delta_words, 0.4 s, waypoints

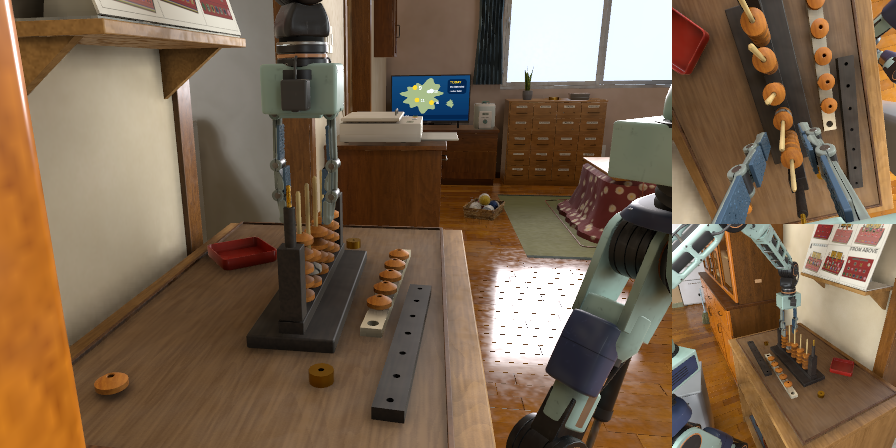R -42 176 712, 0 100 0, 99 0 -17, 44. Base. Camera 339, 0 27 96, 100 2 0

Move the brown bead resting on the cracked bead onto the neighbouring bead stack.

R down 58 away 4 tipaway 0 B500500500
